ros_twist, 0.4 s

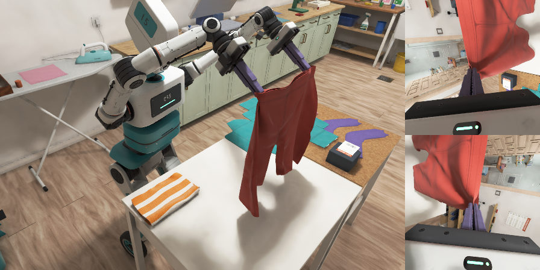R 596 -69 694, 82 -15 -55, 54 -9 84, 3. L 649 227 692, 82 -15 -55, -54 10 -84, 3. Base. Camera 903 -832 1099, -45 67 -59, 82 58 3

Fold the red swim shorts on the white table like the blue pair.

right_twist: {linear: {x: 0.111, y: -0.020, z: 0.007}, angular: {x: -0.05, y: -0.29, z: -0.01}}
right_gripper: {position: 0.003}
left_twist: {linear: {x: 0.112, y: -0.021, z: 0.007}, angular: {x: -0.06, y: -0.27, z: 0.02}}
left_gripper: {position: 0.003}
cmd_vel: {linear: {x: 0.000, y: 0.000}, angular: {z: 0.000}}
